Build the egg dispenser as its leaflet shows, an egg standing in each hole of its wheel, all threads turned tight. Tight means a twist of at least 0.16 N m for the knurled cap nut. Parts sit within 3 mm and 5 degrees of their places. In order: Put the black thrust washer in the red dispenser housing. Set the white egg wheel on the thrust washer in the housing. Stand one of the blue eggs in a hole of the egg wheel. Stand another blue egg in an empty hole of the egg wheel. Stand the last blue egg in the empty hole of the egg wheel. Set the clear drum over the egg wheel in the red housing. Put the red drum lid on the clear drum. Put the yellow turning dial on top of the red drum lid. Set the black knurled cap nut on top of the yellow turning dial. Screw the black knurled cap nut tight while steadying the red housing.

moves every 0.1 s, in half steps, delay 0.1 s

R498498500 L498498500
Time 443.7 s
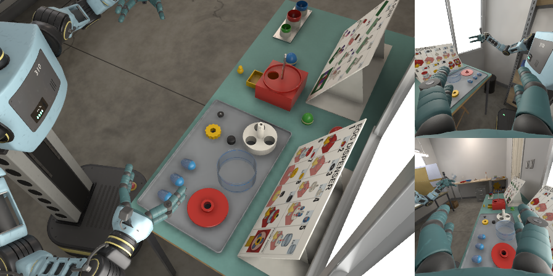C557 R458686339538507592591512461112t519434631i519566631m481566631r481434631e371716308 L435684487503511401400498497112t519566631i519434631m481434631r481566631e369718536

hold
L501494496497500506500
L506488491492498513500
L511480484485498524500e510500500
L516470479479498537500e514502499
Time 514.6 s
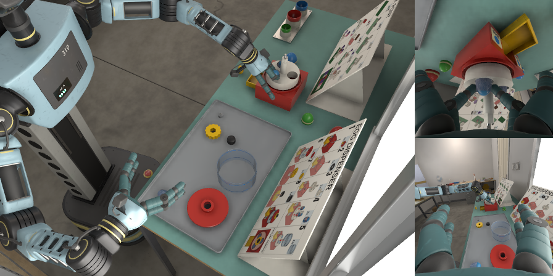C557 R458686344553507585584513447112t519434631i519566631m481566631r481434631e367716327 L538740465553584512478500597112t519592615i519407614m481480631r481520631e455697514

L498500502
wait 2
Lm500491500r500509500
Lm500492500r500508500
hold
Lm500493500r500507500
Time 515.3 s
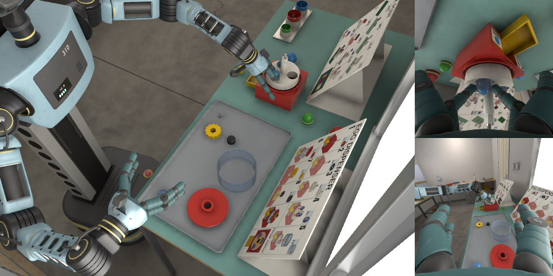C557 R458686344553507585584513447112t519434631i519566631m481566631r481434631e367716327 L538740465553584512478500597112t519592615i519407614m481475631r481526631e455697514

Lm500497500r500503500
Lm500499500r500501500
hold
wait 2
L498470502
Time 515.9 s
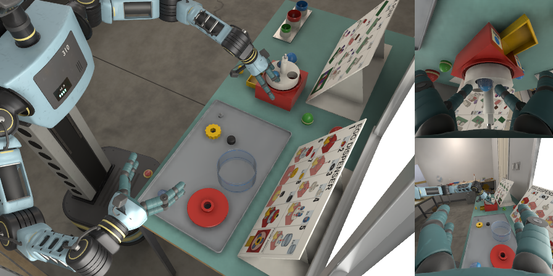C557 R458686344553507585584513447112t519434631i519566631m481566631r481434631e367716327 L538740465553584512478500597112t519592615i519407614m481471631r481529631e455697514

L498438502
L498402502
L496380499
L488370490494494497500
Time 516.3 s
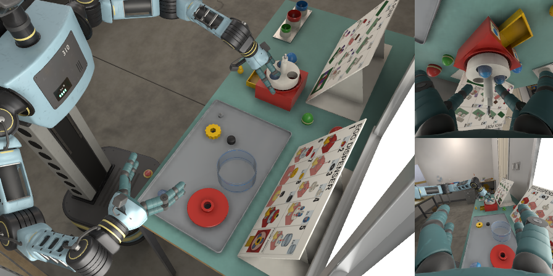C557 R458686344553507585584513447112t519434631i519566631m481566631r481434631e367716327 L537728465553584512478500597112t519592615i519407614m481471631r481529631e456693514

L474376475489488494500
L452408449476474489500
L431444422466462486500e506492481
L416476405456454484500
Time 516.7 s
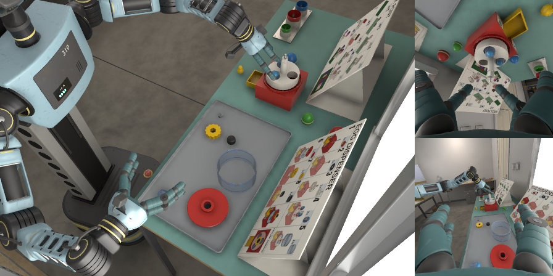C557 R458686344553507585584513447112t519434631i519566631m481566631r481434631e367716327 L533713460555583510470508595112t519592615i519407614m481471631r481529631e456689512

L409492396450450483500
L406504393446448484500
L404508393444448486500
L403514395441450487500
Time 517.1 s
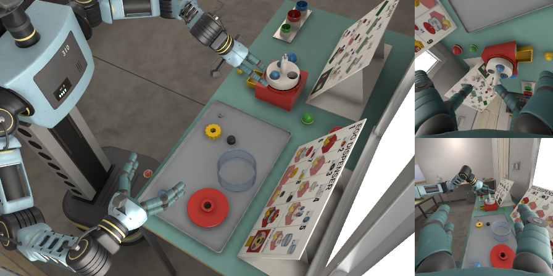C557 R458686344552507585584513447112t519434631i519566631m481566631r481434631e367716327 L518711442562579504446539574112t519592615i519407614m481471631r481529631e457693507

L403518395439452489500
L405522397437452490500
L405524397436452492500
L405524397436454494500e486548430
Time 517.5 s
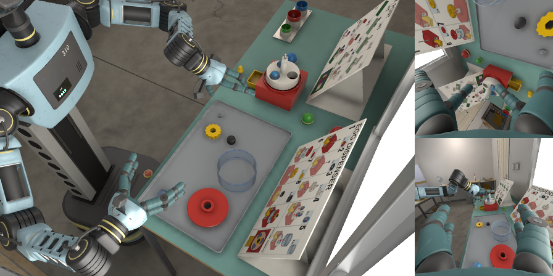C557 R458686344552507585584513447112t519434631i519566631m481566631r481434631e367716327 L505714427566575496434560546112t519592615i519407614m481471631r481529631e457699500

L405524399434454496500
L403524399431454498500
L400526400429456499500
L400526402428456503500
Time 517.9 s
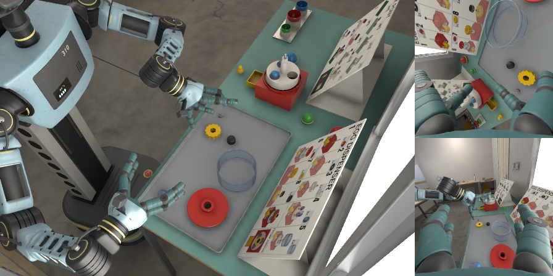C557 R458686344553507585584513447112t519434631i519566631m481566631r481434631e367716327 L488718408570570486429571498112t519592615i519407614m481471631r481529631e453709486

L400526402428458505500e453556424
L400526404425458509500e447554425
L400526404425460511500e440552428
L399526406422460514500e433552431
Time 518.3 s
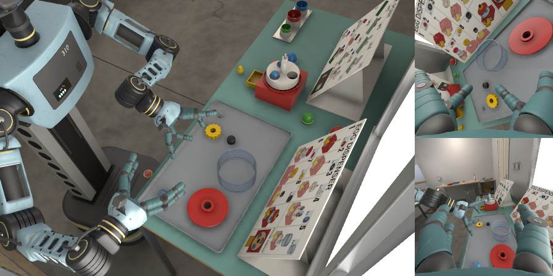C557 R458686344553507585584513447112t519434631i519566631m481566631r481434631e367716327 L472723392572565476432558455112t519592615i519407614m481471631r481529631e445718474

L399528406422462516500e426550436
L399532408423462521500e421548441
L400540413425466521500e418548448
L412562425433470520500e423548466
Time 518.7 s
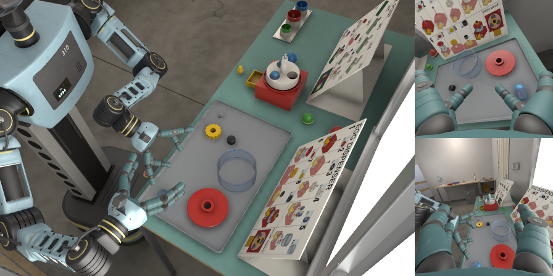C557 R458686344553507585584513447112t519434631i519566631m481566631r481434631e367716327 L457728376572560465441526423112t519592615i519407614m481471631r481529631e432726464

L430584440446478519500e433546486
L454598461463486512500e451540503
L473594481e467532514
L489568494491498502500e483520513
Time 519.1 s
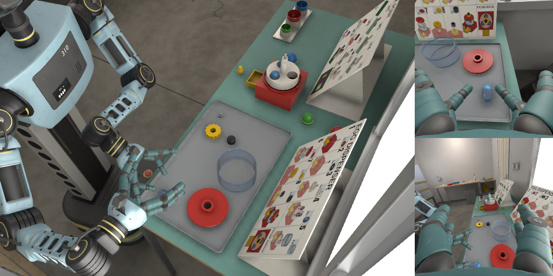C557 R458686344553507585584513447112t519434631i519566631m481566631r481434631e367716327 L448741368572556459449502414112t519592615i519407614m481471631r481529631e423733462

L496538501
hold
hold
hold
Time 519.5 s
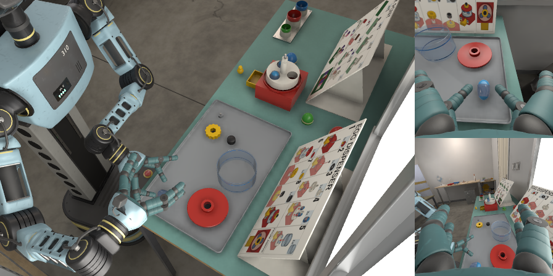C557 R458686344553507585584513447112t519434631i519566631m481566631r481434631e367716327 L447746368571556458449501414112t519592615i519407614m481471631r481529631e422734463

hold
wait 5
L501522504
L501546504500502500500
L501566506
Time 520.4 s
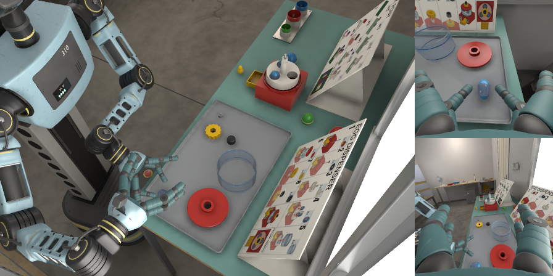C557 R458686344553507585584513447112t519434631i519566631m481566631r481434631e367716327 L447748368571556458449501414112t519592615i519407614m481471631r481529631e422734464

L499568506
L497550504
L497528504
hold
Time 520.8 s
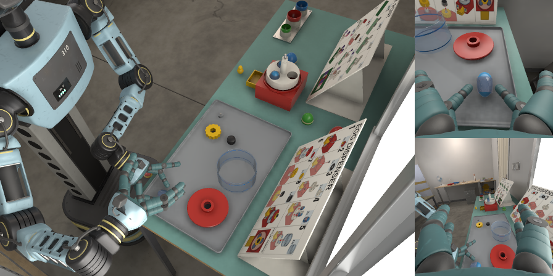C557 R458686344553507585584513447112t519434631i519566631m481566631r481434631e367716327 L447758368571556458448501414112t519592615i519407614m481471631r481529631e420737466

hold
L500500502
Le506496499
hold
hold
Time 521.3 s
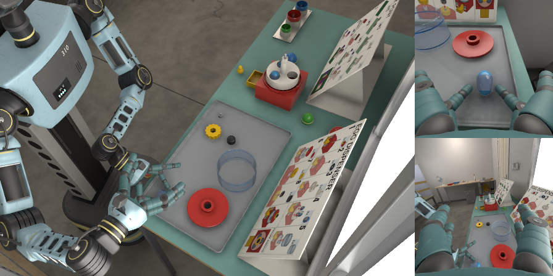C557 R458686344553507585584513447112t519434631i519566631m481566631r481434631e367716327 L447758368571556458448501414112t519592615i519407614m481471631r481529631e421737466

hold
Lm500508500r500492500
Lm500509500
Lm500511499r500489499
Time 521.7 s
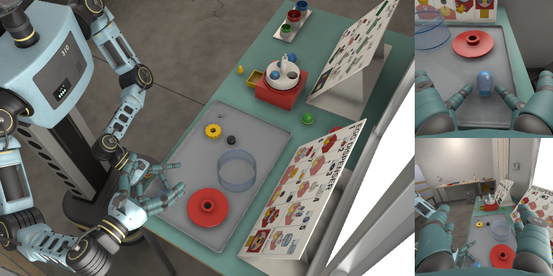C557 R458686344553507585584513447112t519434631i519566631m481566631r481434631e367716327 L447758368571556458448501414112t519592615i519407614m481474631r481526631e421737466

Lm500511498r500489498
Lm500512497r500489498
Lm500513496r500488497
Lr500487496
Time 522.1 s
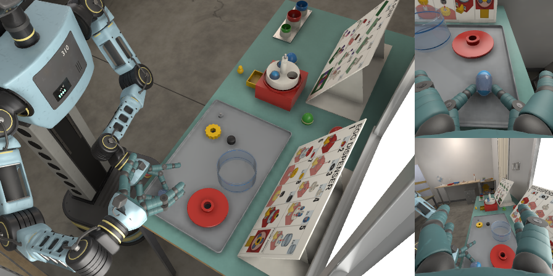C557 R458686344553507585584513447112t519434631i519566631m481566631r481434631e367716327 L447758368571556458448501414112t519592615i519407614m481480631r481521631e421737466

hold
hold
L500468502
L500436502
L498396502e516478479
